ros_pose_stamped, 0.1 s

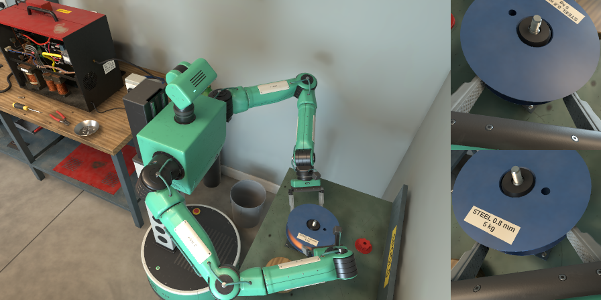R 655 -74 85, -38 58 -72, 84 55 0, 110. L 562 72 84, 36 -58 -73, -85 -53 1, 110. Base. Camera 623 -787 1204, -32 64 -70, 89 45 0
right_pose: {position: {x: 0.6549, y: -0.0743, z: 0.0848}, orientation: {x: -0.442, y: -0.816, z: -0.177, w: 0.327}}
right_gripper: {position: 0.1100}
left_pose: {position: {x: 0.5618, y: 0.0719, z: 0.0841}, orientation: {x: 0.814, y: -0.448, z: 0.321, w: 0.182}}
left_gripper: {position: 0.1100}
base: {forward: 0.0000, left: 0.0000, turn_left: 0.000}

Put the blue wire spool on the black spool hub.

right_pose: {position: {x: 0.6496, y: -0.0640, z: 0.0868}, orientation: {x: -0.442, y: -0.812, z: -0.179, w: 0.337}}
left_pose: {position: {x: 0.5654, y: 0.0652, z: 0.0863}, orientation: {x: 0.810, y: -0.447, z: 0.330, w: 0.187}}
left_gripper: {position: 0.1096}
base: {forward: 0.0000, left: 0.0001, turn_left: 0.000}
